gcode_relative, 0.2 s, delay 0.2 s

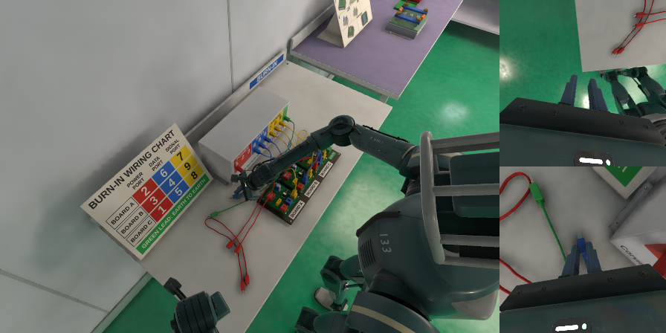R 596 -62 21, 45 20 -87, 73 -64 23, 14. L 380 380 293, 8 -3 -100, -38 -92 0, 22. Base. Camera 251 398 1055, 30 -48 -82, -84 -54 1

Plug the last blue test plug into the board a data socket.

T1 G91 G1 X-2.3 Y0.0 Z20.4 A0.0 B0.0 C0.0 S7.4
